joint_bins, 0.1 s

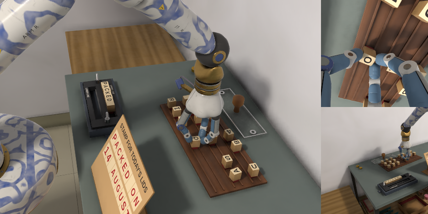R joints -6 47 -1 87 2 47 9, 586 50 844, -1 1 -100, 100 -9 -1, 17, tips 0 -28 147, 8 6 148, -9 6 148. Torso joints 527. Base. Camera 270 -631 1499, 23 76 -61, 96 -27 3

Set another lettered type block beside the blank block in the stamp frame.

128 128 128 128 128 128 128 2 128 128 128 128 128 128 128 128 128 128 128 128 128
